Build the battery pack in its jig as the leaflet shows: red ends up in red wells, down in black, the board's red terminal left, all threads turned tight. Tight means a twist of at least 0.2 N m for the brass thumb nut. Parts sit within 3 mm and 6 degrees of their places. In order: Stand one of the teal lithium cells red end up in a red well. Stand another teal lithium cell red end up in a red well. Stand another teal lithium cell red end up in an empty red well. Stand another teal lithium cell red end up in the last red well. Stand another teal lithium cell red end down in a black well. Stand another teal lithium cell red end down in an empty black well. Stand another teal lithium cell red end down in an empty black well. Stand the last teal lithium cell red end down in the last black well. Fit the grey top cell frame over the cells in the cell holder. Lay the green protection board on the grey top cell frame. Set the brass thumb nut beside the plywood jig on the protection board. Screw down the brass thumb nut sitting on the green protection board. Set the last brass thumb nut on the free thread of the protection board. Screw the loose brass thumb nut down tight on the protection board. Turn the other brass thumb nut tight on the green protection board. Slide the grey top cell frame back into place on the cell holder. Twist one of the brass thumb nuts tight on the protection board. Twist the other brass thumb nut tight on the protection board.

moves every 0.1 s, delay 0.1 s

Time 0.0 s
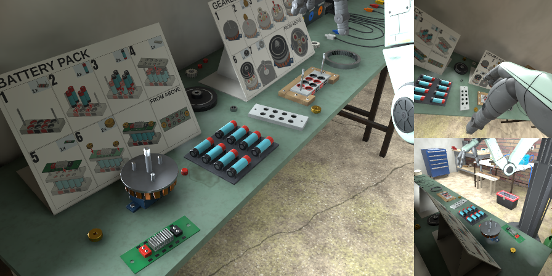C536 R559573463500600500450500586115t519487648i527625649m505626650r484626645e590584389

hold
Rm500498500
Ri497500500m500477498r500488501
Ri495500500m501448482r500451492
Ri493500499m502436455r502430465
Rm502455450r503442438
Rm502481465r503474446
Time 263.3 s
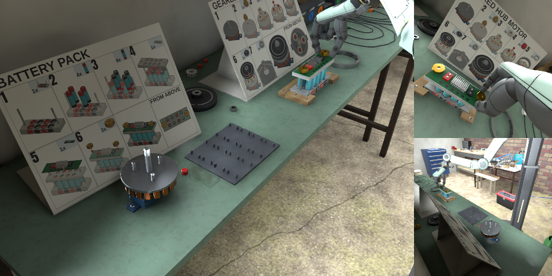C536 R590630545500600500422500563016t519533648i521581650m508554584r486550575e619582445

Rt484507500i515493500
Rt488509500i511492500
Rt496509499i505492499
Rt503508499i498493499
Rt506508499i495493498
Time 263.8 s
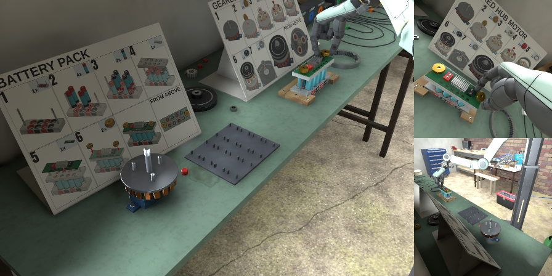C536 R590630545500600500422500563001t502543648i538572650m508554584r486550575e619582445

Rt506504500i496495499
Rt506503500i497496499
Rt507502500i496497499
Rt508501500i495498499
Rt510501499i494498498
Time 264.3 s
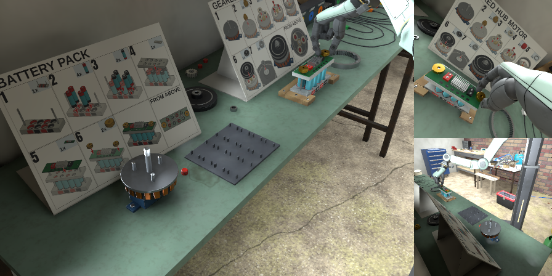C536 R590630545500600500422500563001t506543648i534572650m508554584r486550575e619582445

Rt511502499i493498498
Rt511503499i493497499
Rt510504499i493496499
Rt509506498
Rt505500499i497500499
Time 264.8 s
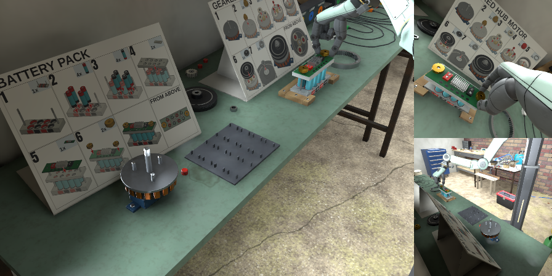C536 R590630546500600500422500563010t516537649i523577650m508554584r486550575e619582445

Rt503497500i499503500
Rt502496500i499505500
Rt497498500i503503500
Rt490501500i510500500
Rt485506500i515495500
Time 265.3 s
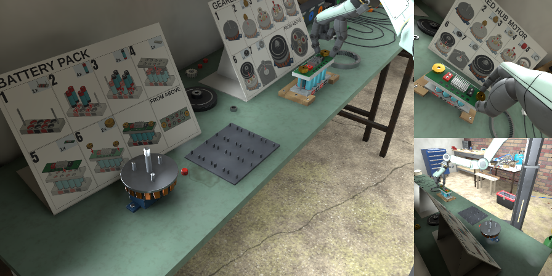C536 R590630545500600500422500563016t518533649i521582650m508554584r486550575e619582445

Rt486508500i514492500
Rt492508499i507492499
Rt500508499i500492499
Rt505508500i496492499
Rt506507500i495493499
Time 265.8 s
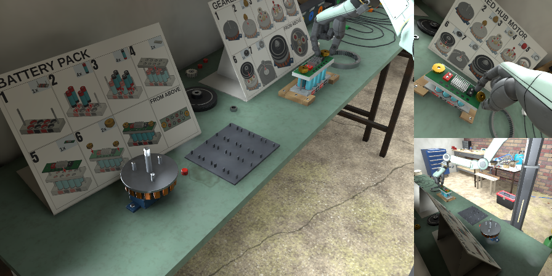C536 R590630545500600500422500563000t503544648i537571650m508554584r486550575e619582445

Rt506503500i496496499
Rt506502500i496497499
Rt508502499i496498498
Rt509502499i494498498
Rt510502499i493498498
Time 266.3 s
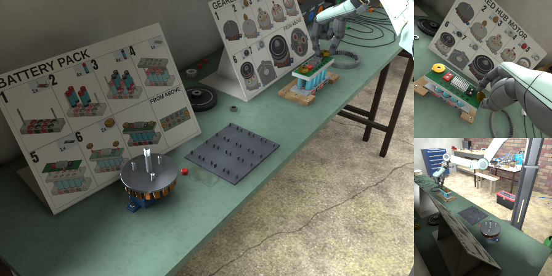C536 R590630545500600500422500563003t506542648i533573650m508554584r486550575e619582445

Rt511502499i493497499
Rt511504499i494496499
R500500500t510505498i495495498
hold
Rt504498500i498502500
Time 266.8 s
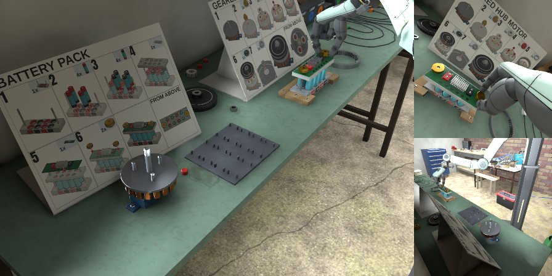C536 R590630546500600500422500563010t517537649i522577650m508554584r486550575e619582445

Rt502496500i499505500
Rt500497500i501505500
Rt493499500i507502500
Rt486504500i513497500
Rt484508500i515492500
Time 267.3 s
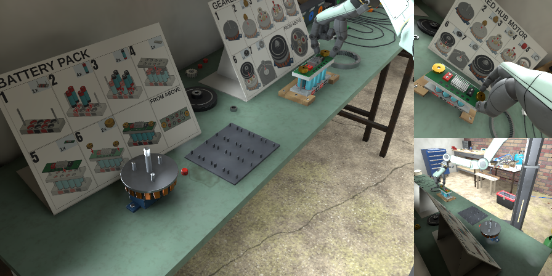C536 R590630545500600500422500563016t515533649i526582650m508554584r486550575e619582445

Rt489509500i510491500
Rt497508499i503492499
Rt504508499i497493499
Rt506507499i495493498
Rt506504500i496496499
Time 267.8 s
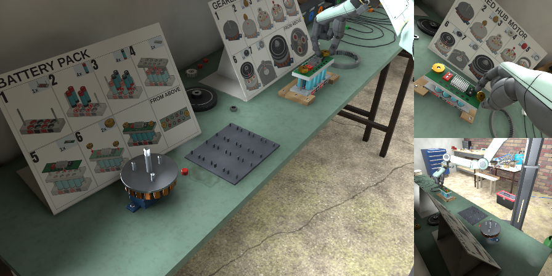C536 R590630545501600500422500563000t503545648i536571650m508554584r486550575e619582445

Rt506502500i496497499
Rt507502500i496497499
Rt509501500i495498499
Rt510502499i494498499
Rt511502499i493498499
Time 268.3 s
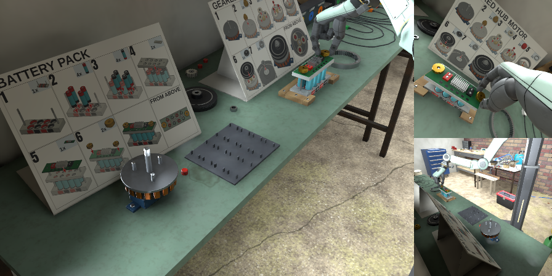C536 R590630546500600500422500563004t507541649i532574650m508554584r486550575e619582445

Rt511503498i493497498
Rt511505498i494496498
Ri496495498
Rt504499500i497501500
Rt503497500i499504500
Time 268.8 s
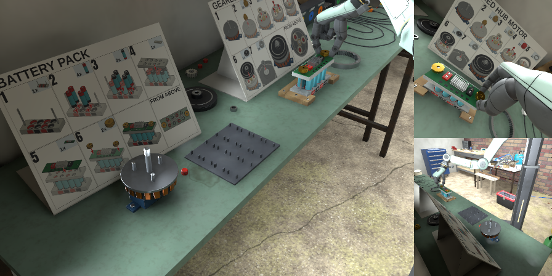C536 R590630546500600500422500563010t518537648i521577650m508554584r486550575e619582445

Rt501496500i500505500
Rt496498500i505503500
Rt489502500i511499500
Rt485507500i515494500
Rt486509500i513492500
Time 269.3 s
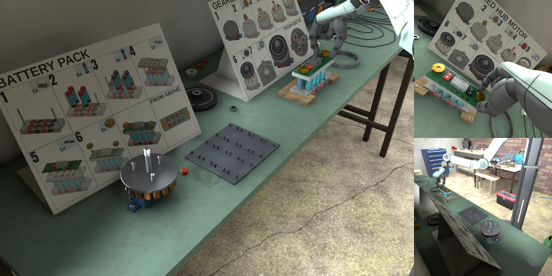C536 R590630545500600500422500563014t511534649i529581650m508554584r486550575e619582445

Rt494508500i506492500
Rt501508499i499492499
Rt506508499i495492498
Rt506505500i495495499
Rt506503500
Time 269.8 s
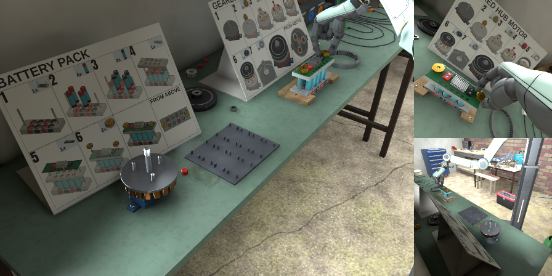C536 R590630545500600500422500563000t504545648i536570650m508554584r486550575e619582445

Rt506502500i496497499
Rt508502499i495498498
Rt509501499i494498498
Rt510502499i493498499
Rt511503499i493497499
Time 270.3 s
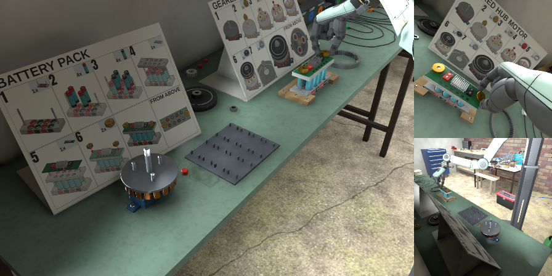C536 R590630545500600500422500563004t507541648i531574650m508554584r486550575e619582445

Rt511504499i494496499
Rt510506498i495495498
Rt505500500i496501500
Rt503498500i498503500
Rt502496500i500505500
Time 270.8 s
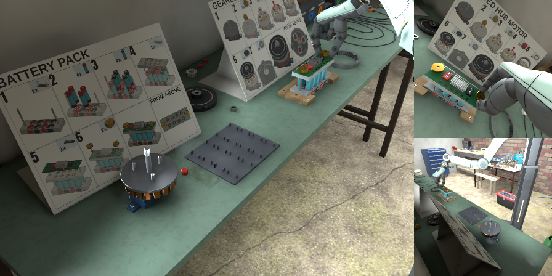C536 R590630546500600500422500563011t518536649i521578650m508554584r486550575e619582445

Rt499497499i503504499
Rt492500500i509501500
Rt486505500i514496500
Rt484508500i514492500
Rt490509500i508492500
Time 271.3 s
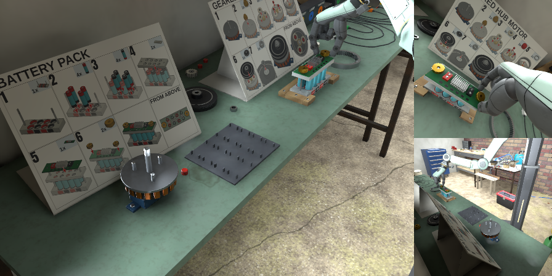C536 R590630545500600500422500563012t508535649i533579650m508554584r486550575e619582445

Rt498508499i501492499
Rt505508499i496492499
Rt507507499i496493499
Rt506503500i496496499
Rt506502500
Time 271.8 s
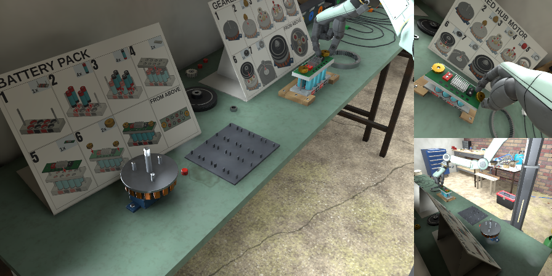C536 R590630546500600500422500563000t504545648i536570650m508554584r486550575e619582445

Rt507502500i495498499
Rt509502499i495498498
Rt510502499i493498498
Rt511502499i493498498
Rt511503499i493496499
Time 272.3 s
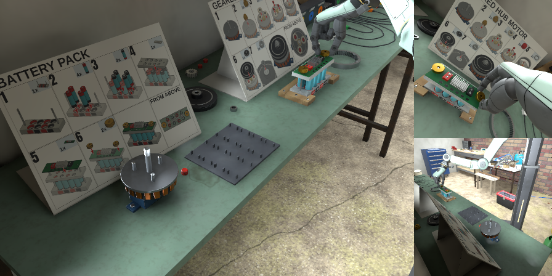C536 R590630546500600500422500563006t509540648i529575650m508554584r486550575e619582445

Rt510505499i494495499
Rt509506499
Rt505499500i498502500
Rt503496499i500505499
Rt500496499
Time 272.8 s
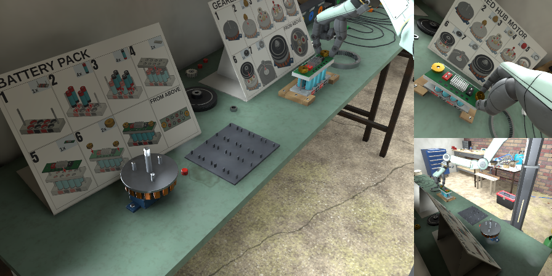C536 R590630546500600500422500563012t518536649i521578650m508554584r486550575e619582445

Rt494498500i506502500
Rt487503500i512498500
Rt484507500i515493500
Rt488509500i511492500
Rt496508500i505492500
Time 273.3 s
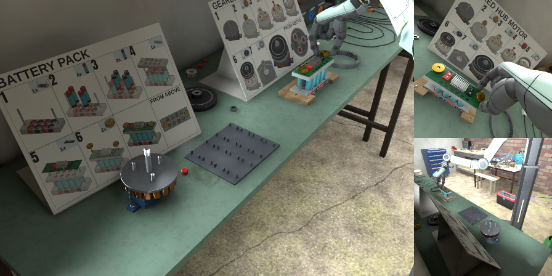C536 R590630545500600500422500563009t504537649i535577650m508554584r486550575e619582445

Rt503508499i498493499
Rt506508499i495492499
Rt506504500i496495499
Rt506503500i497496499
Rt507502500i496497499
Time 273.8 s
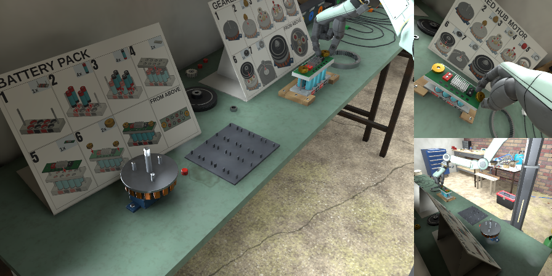C536 R590630545500600500422500563000t504544648i535571650m508554584r486550575e619582445

Rt508502499i495498498
Rt510502499i494498498
Rt511502499i493498498
Rt511503499i493497499
Rt510504499i493496499
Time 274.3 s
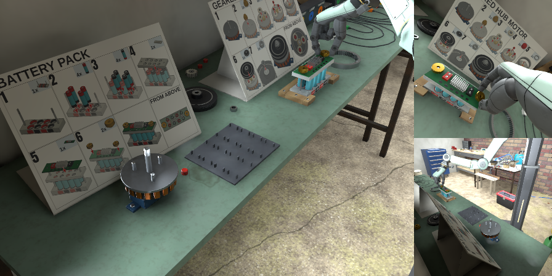C536 R590630546500600500422500563007t511539648i527576650m508554584r486550575e619582445

Rt509506499
Rt505500500i497501500
Rt503497500i499504500
Rt502496499i499505499
Rt498497499i504503499
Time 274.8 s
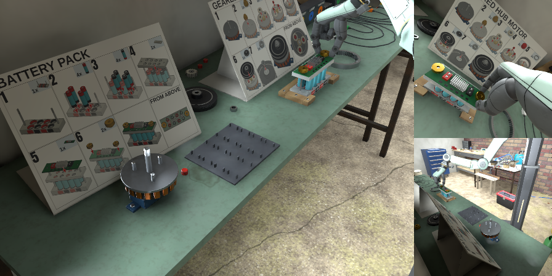C536 R590630546500600500422500563013t519535649i521580650m508554584r486550575e619582445

Rt490501500i510500500
Rt485506500i515495500
Rt485509500i513492500
Rt492509500i507492500
Rt500508500i500492500
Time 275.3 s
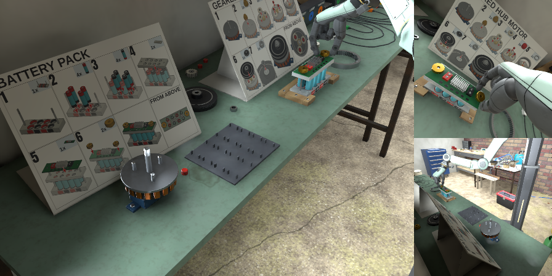C536 R590630545500600500422500563007t502539649i537576650m508554584r486550575e619582445

Rt506508499i496492499
Rt506507499i495493498
Rt506503500i496496499
R500500500t506502500i496497499
Rt508501500i496498499
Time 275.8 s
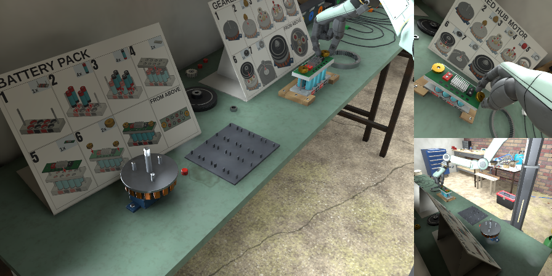C536 R590630545500600500422500563000t504544648i535571650m508554584r486550575e619582445

Rt509501499i494498498
Rt510502499i493498498
Rt511503498i493497498
Rt511504499i494496499
Rt510505499i495495499
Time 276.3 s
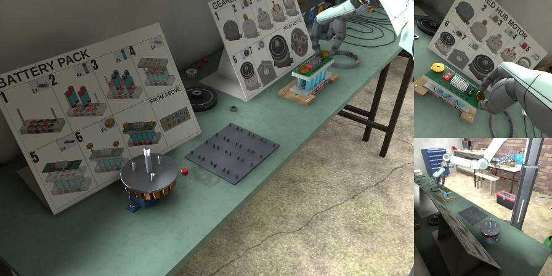C536 R590630546500600500422500563008t512538648i526576650m508554584r486550575e619582445

hold
Rt504498500i498503500
Rt503496499i499505499
Rt500496499i501505499
Rt493499500i507502500
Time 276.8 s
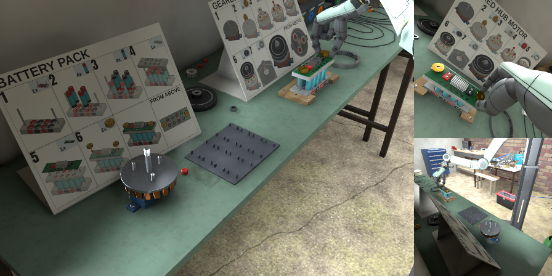C536 R590630546500600500422500563014t519534648i521580650m508554584r486550575e619582445

Rt486504500i513497500
Rt484508500i515492500
Rt489509500i510491500
Rt497508500i503492500
Rt504508499i497493499
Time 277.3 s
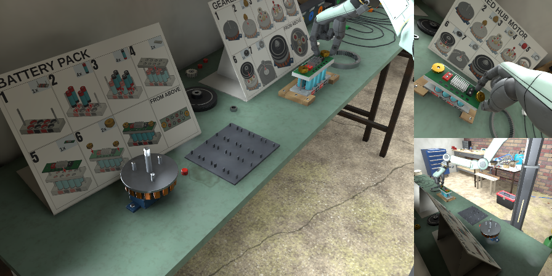C536 R590630545500600500422500563004t501540649i538574650m508554584r486550575e619582445

Rt507508499i495493498
Rt506504500i496496499
Rt506503500
Rt507502500i496497499
Rt509501499i495498498
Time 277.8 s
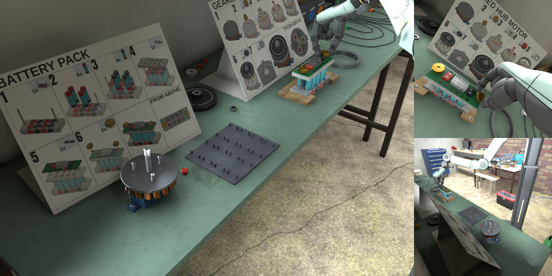C536 R590630545500600500422500563000t504544648i535571650m508554584r486550575e619582445

Rt510501499i493498498
Rt511502499i493498499
Rt511503499i493497499
Rt510505499i494496499
Rt509506498i496495498
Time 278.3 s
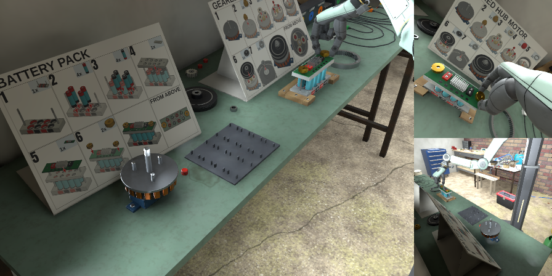C536 R590630546500600500422500563009t514537649i525576650m508554584r486550575e619582445

Rt505499500i497502500
Rt503496500i499505500
Ri500505500
Rt496498500i505503500
Rt489502500i511498500
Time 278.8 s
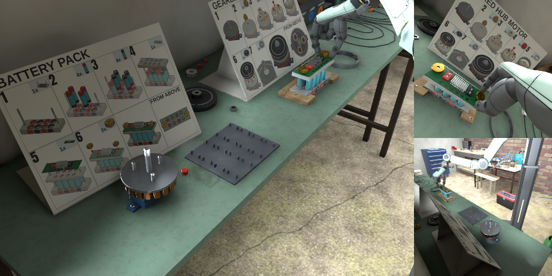C536 R590630545500600500422500563016t519533649i521581650m508554584r486550575e619582445

Rt484506499i515494500
Rt486509500i513492500
Rt494509500i506492500
Rt502508499i499492499
Rt506508499i495492499
